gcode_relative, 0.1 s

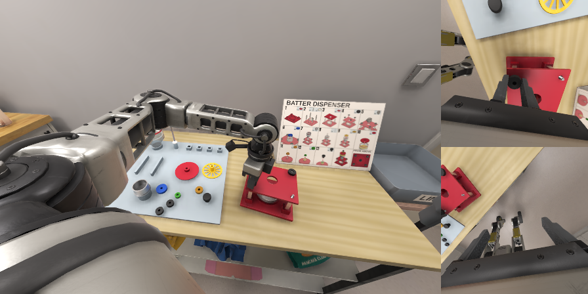R 365 -172 330, 0 0 -100, 0 -100 0, 110. L 417 164 131, 0 0 -100, 99 14 0, 26. Base. Head 39 39. Camera 107 54 532, 60 49 -63, 63 -78 0

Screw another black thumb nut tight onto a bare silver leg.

T2 G91 G1 X0.0 Y-0.7 Z-2.8 A0.0 B0.0 C0.8 S15.3
